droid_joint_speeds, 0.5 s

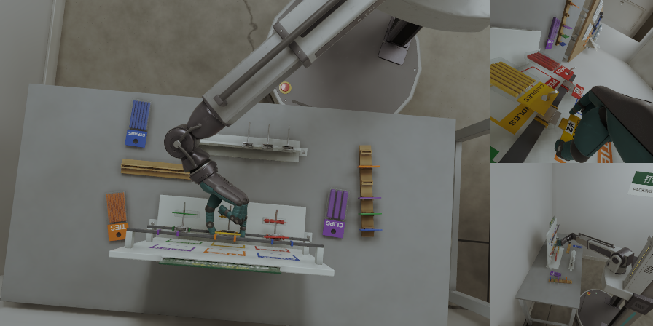R joints 31 75 180 -99 84 -7, 743 -169 967, 93 29 -23, -30 96 -1, 28, tips 16 12 122, 15 78 123, 7 32 70, -8 29 64, -17 31 56. Torso joints 702. Base. Camera 689 -154 2066, -9 -3 -99, -35 94 0

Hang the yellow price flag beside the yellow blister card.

[0.00, -0.02, -0.002, 0.00, -0.02, -0.04, 0.86, 0.000, 0.000, 0.000, 0.000, 0.000, 0.000, 0.000, 0.000, 0.000, 0.000, 0.000, 0.000, 0.000, 0.000, 0.000, 0.000, 0.000, 0.000, 0.000]
